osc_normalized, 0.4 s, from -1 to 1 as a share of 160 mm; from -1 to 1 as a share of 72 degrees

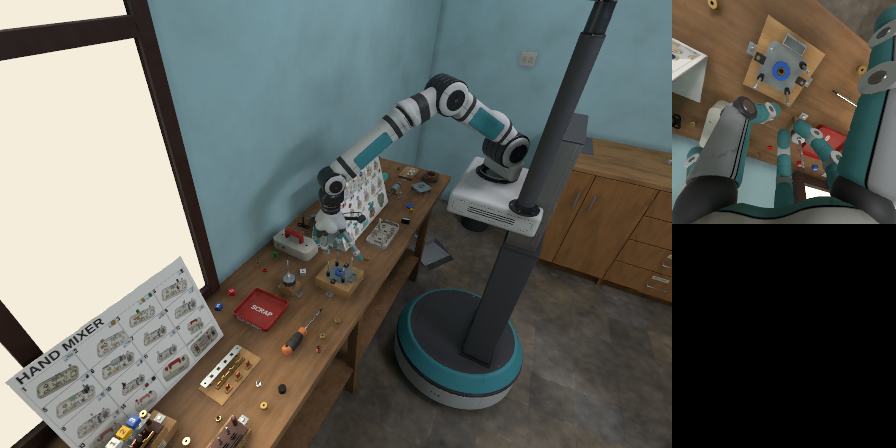R 451 509 174, 0 0 -100, 40 92 1, 25, tips 0 -21 147, 113 -36 129, 12 17 146, -12 17 147, -112 -36 129. Base. Camera -33 1290 958, 41 -69 -60, -85 -52 2

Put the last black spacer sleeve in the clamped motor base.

[-0.062, -0.602, 0.126, 0.001, 0.000, -0.067, 0.68, 0.000, 0.000, 0.000, 0.000, 0.000, 0.000, 0.000, 0.000, 0.000, 0.000, 0.000, 0.000, 0.000, 0.000, 0.000, 0.000, 0.000, 0.000]
